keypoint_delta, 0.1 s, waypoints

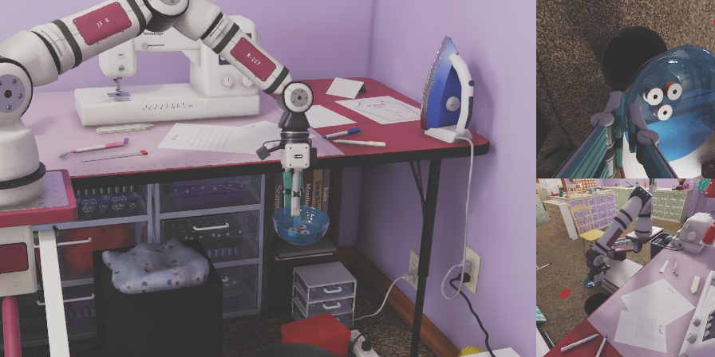R 80 662 1566, 4 97 -23, 14 -23 -96, 3. Camera 1366, 1 35 94, 100 -3 0

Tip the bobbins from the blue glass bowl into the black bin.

R512522475495503521490509528
